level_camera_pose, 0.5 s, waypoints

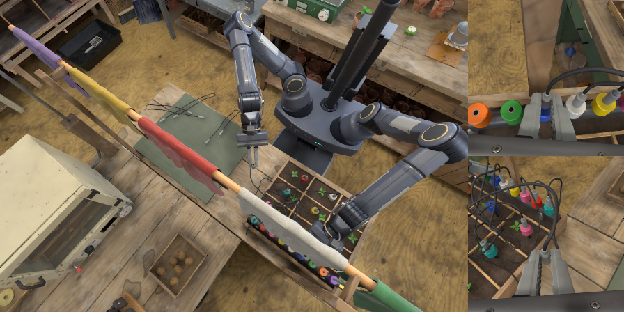R 33 779 286, 5 64 -77, -100 0 -6, 11. L 212 869 -31, -56 64 -52, -68 0 73, 11. Base. Camera 1018, -5 92 38, 100 5 0
R508695321505564423400500494011 L553717242444564448432500573011 B500500500

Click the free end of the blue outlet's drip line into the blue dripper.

R508695322505564423400500494000 L553723243444564448432500573000
